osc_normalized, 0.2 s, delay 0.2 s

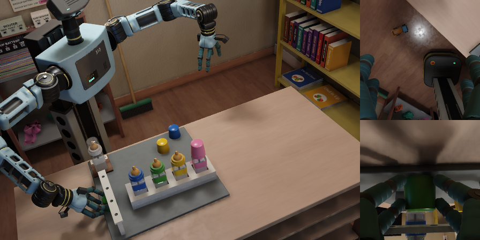R 404 -448 42, 44 55 -71, -77 64 2, 33, tips 19 -24 131, 19 24 131, -19 28 132, -19 -27 132. L 539 267 254, 0 0 -100, 0 -100 0, 112, tips 19 66 131, 19 -66 131, -19 -66 131, -19 66 131. Base. Camera 1146 -994 1107, -41 64 -64, 88 45 -11

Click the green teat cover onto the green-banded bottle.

[0.001, -0.007, 0.318, 0.000, 0.000, 0.000, 0.41, 0.000, 0.000, 0.000, 0.000, 0.000, 0.000, 0.000, -0.007, 0.000, 0.000, 0.006, 0.000, -0.002, -0.002, 0.002, 0.000, 0.000, 0.000, -1.00, 0.000, 0.000, 0.000, 0.000, 0.000, 0.000, 0.000, 0.000, 0.000, 0.000, 0.000, 0.000, 0.000, 0.000, 0.000]
